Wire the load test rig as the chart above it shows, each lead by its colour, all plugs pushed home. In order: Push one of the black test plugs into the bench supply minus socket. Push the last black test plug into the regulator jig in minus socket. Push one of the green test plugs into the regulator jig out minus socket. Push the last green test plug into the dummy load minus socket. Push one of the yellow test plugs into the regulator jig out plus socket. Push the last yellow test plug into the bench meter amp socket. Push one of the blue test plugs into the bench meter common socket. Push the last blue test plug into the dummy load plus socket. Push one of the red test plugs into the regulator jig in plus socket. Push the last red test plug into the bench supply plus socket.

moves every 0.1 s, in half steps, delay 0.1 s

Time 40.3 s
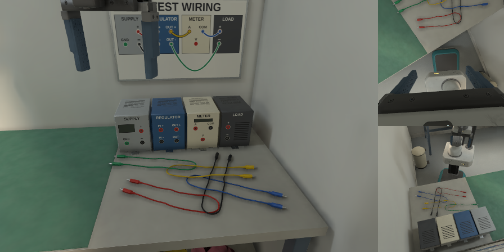C526 R472522339500600500594500465110e454468248

hold
B504500500
B514500500
B525500500
B529500500
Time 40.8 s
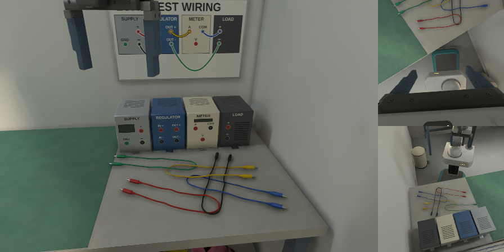C526 R473522341500600500594500465110e455468250

B524500500
B513500500
hold
hold
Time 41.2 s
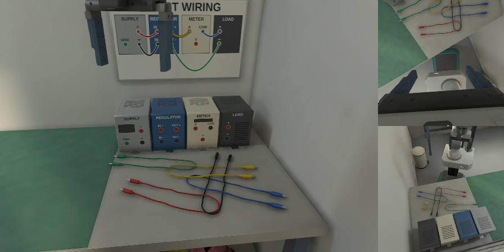C526 R476522350500600500594500465110e458468259

hold
hold
R512510518503500499494
R526520538508498497484
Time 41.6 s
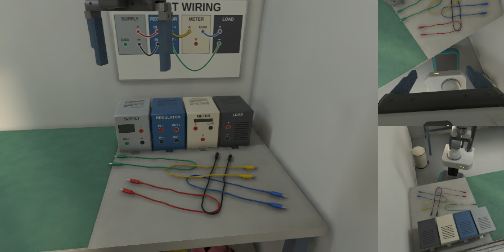C526 R476522350500600500594500465110e458468259

R543536566512496496500
R553544580515496495477
R560550588517496494500
R561550592520496493484
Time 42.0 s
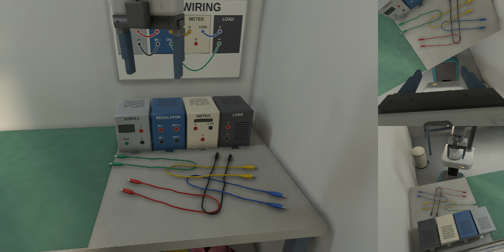C526 R485529363503600508595500467083e460468267

R563550593520494493500
R562550595520494493487
R562552595519496495500
R562552595519496495488
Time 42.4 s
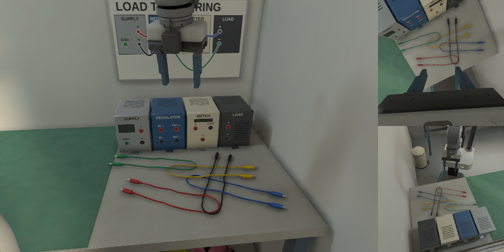C526 R497540381506598521596500471061e464469280

R563550593519496495500
R563550593520494493488
R561550592522494493500
R561550592521496495488
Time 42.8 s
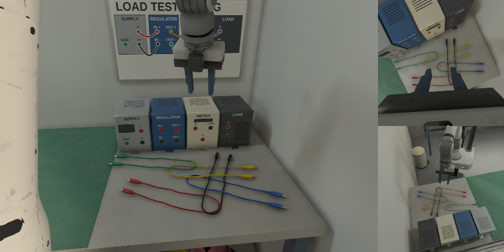C526 R510550400509594533597500474040e470473295

R560548590519496495500
R555546586517496494493
R545538571517496496500
R537528553511498498500
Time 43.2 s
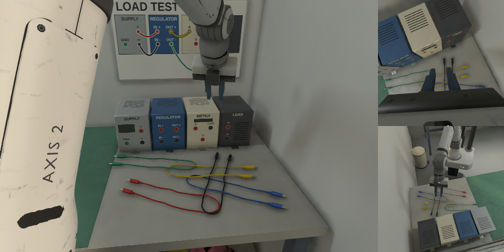C526 R521560417511589545597500477024e478479309

R521514529507498498500
hold
hold
hold
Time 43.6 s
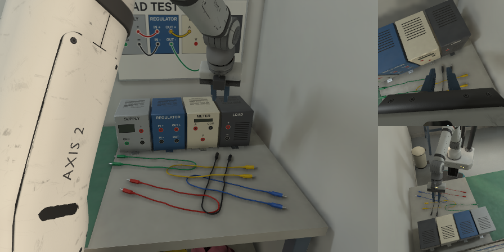C526 R525562422511587548598500478024e481483314

hold
R500502500
R500510500e500512500
R500524500e500524500
R500538500e500538500
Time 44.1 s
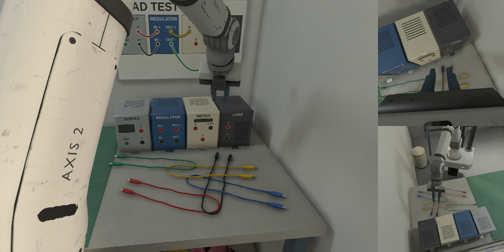C526 R525563422511587549598500478024e481483314

R500546500e500544500
R500558500e501548503
R500554500e501546503
R500546500e500544500
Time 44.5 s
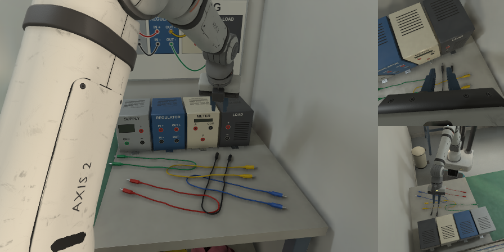C526 R525572423511587549598500478024e481492315

R500540500e499544497
R500542500e500544500
R500542500e500542500
R500538500e499542497
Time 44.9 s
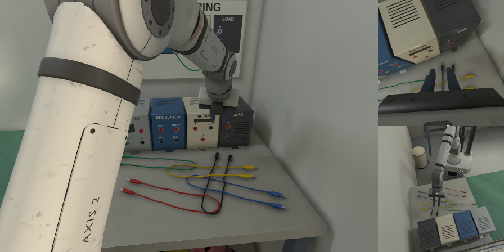C526 R525582423511587549598500478024e481501315

R501544498e501544498
R500546500e500544500
R500544500e500542500
R500538500e498542499
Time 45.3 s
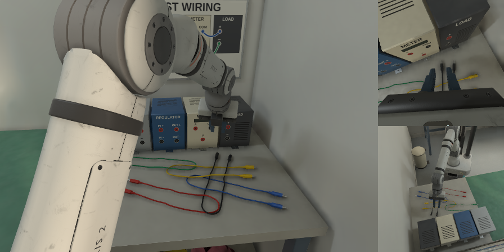C526 R525591422511587549598500478024e482509315

R501542498e499544497
R500544500e500546500
R500544500e500544500
R500534500e499542497
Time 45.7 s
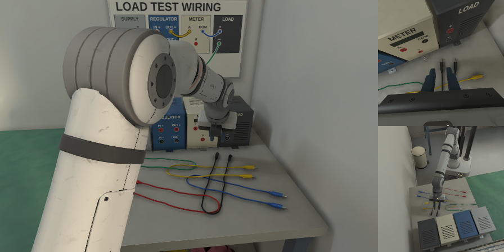C526 R525599422511587549598500478024e481518315

R500524500e498534495
R500510500e499520497
hold
hold
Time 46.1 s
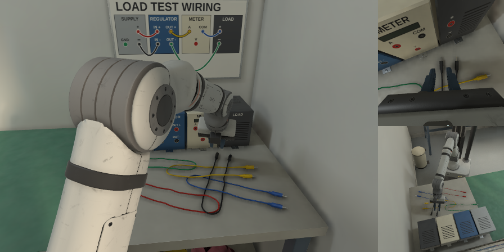C526 R525604423511587549598500478024e481525314

hold
hold
hold
R501518509500504500500
R504538519500506500500
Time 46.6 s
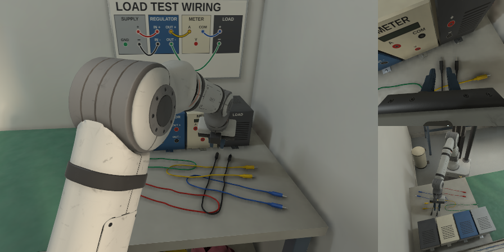C526 R525604423511587549598500478024e481525314

R507556522500506500500
R506560517500506500500
R502552511
R501538509
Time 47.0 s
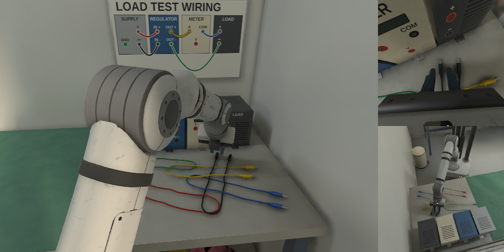C526 R526614426513587548597500474024e483529320

R501518503
hold
R500506500500500500476
hold
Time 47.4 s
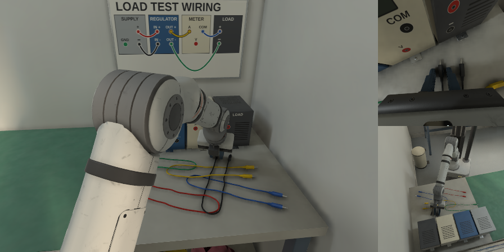C526 R526618427513587548596500473024e484530322

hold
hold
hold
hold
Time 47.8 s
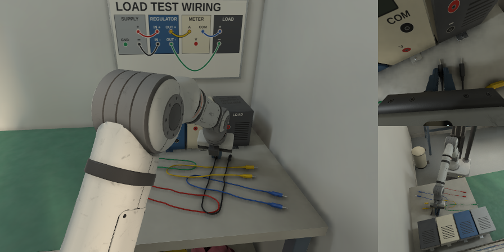C526 R526618427513587548596500473010e484530322

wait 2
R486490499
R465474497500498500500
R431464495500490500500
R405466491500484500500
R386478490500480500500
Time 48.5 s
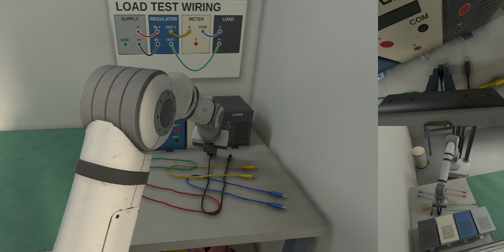C526 R519614427512587549597500476011e480528319

R378482487500478500500
R376488488499476502500
R375492490499474502500
R376496493500476500500
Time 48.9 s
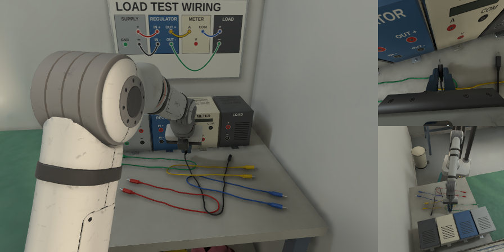C526 R496611425505587550600500490010e471523314

R379496492500478500500
R386496495499482502500
R397498499499486502500
R419500505
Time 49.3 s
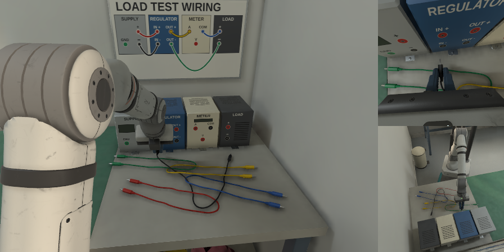C526 R472610423498587550600500505010e464520311

R443500510500496500500
R471498508
R490500505
hold
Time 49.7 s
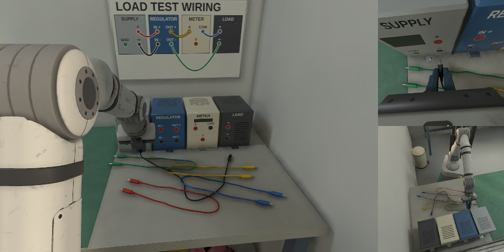C526 R459610425496587549600500509010e460521311

hold
hold
R503500508
R505500515
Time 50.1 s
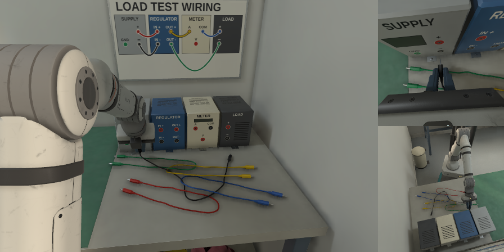C526 R459610425496587549600500509010e460521312

R505500521
R500498522
R497500525
R496500526
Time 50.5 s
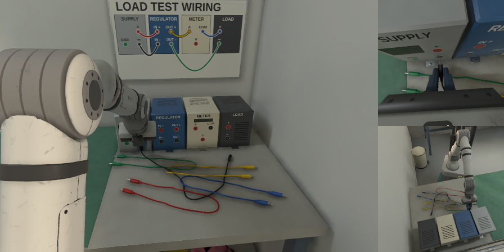C526 R460610429496587549600500509010e460522314

R496500526
R497500529502500501500
R497500529
R498500533
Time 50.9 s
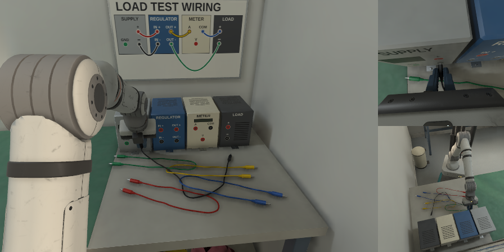C526 R459610432495588548600500510010e460524318

hold
hold
R500500511
R501500498
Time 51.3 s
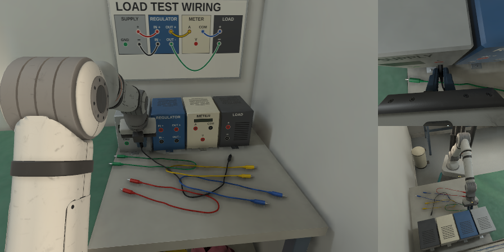C526 R459610433495588547600500510010e460525320

R501500496
hold
hold
R501500496500500500512
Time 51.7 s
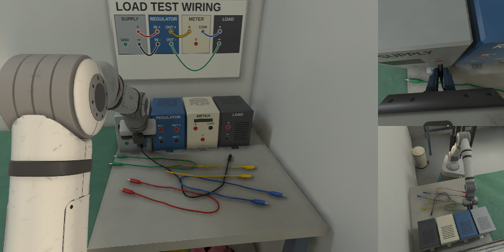C526 R459610433495587550600500510010e460524318

hold
hold
hold
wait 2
R509480493500502500500
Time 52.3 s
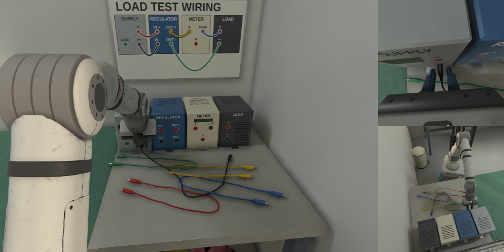C526 R459610433495587550600500510022e460524318

R525460484500504500500
R558452477500510500500
R587462476500514500500
R609476478500520500500
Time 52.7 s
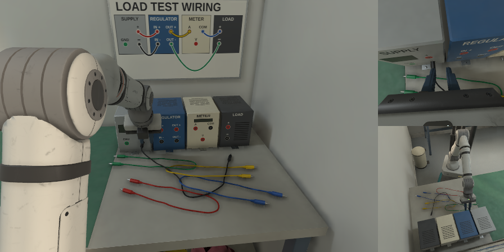C526 R467603429497587550600500505022e462522314

R619486480500522500500
R622498483500524500500
R624506486499526497500
R621510487499526497500
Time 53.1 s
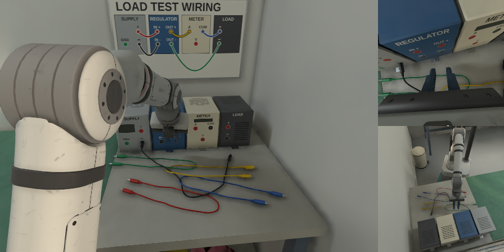C526 R490601425504587550599501490022e468521310

R621512487500526500500
R623514487500524500500
R620514489501522498500
R613518490501518498500
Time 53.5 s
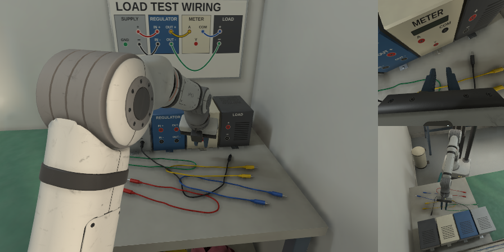C526 R515603423513587548596500473022e475522312

R602518490500514500500
R583520491
R558518495
R529510496
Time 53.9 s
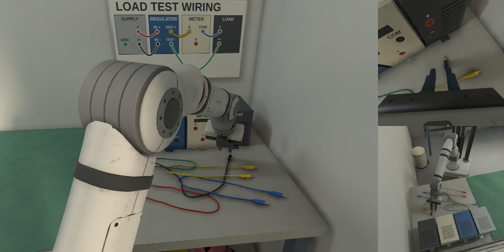C526 R534607421517587547594500466022e483526315

R511502500
hold
hold
hold
R502514507
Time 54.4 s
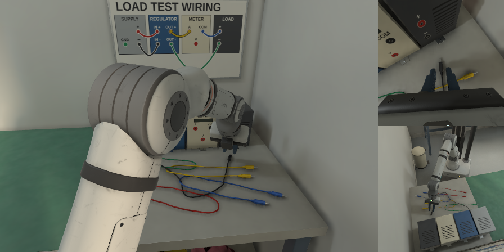C526 R536608421517587547594500466022e485527316

R504528512
R505542515500498500500
R504542512
R503538508
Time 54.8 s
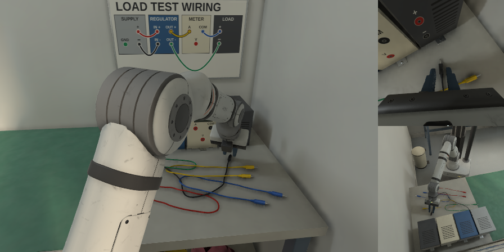C526 R537613423517587547594500466022e486529319

R502528507
hold
R500506500
hold
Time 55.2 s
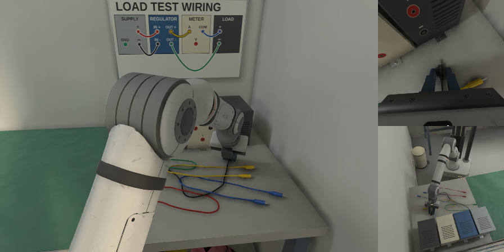C526 R537618424517587547594500466022e488531321

R500506500500500500478
hold
hold
hold
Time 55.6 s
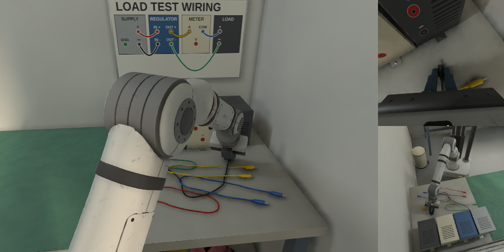C526 R537618424517586547594500466011e488531321

hold
hold
hold
hold
R487490501500498500500
